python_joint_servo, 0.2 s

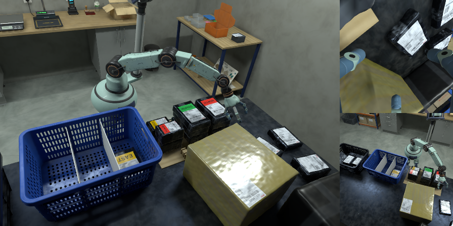R joints -30 55 49 -24 35 32, 724 365 209, 60 12 -79, 77 17 61, 104, tips 0 -60 147, 52 30 147, -52 30 147. Torso joints 283. Base. Camera 1164 -757 1104, -52 58 -63, 70 71 8
arm.servo_j([-0.519, 0.961, 0.855, -0.427, 0.615, 0.559])
arm.gripper.move(0.104)
arm.move_thumb(0.000, -0.060, 0.147)
arm.move_index(0.052, 0.030, 0.147)
arm.move_middle(-0.052, 0.030, 0.147)
torso.move(0.283)
base.move(0.000, 0.000, 0.000)

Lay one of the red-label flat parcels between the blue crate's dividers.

arm.servo_j([-0.533, 0.936, 0.950, -0.497, 0.552, 0.644])
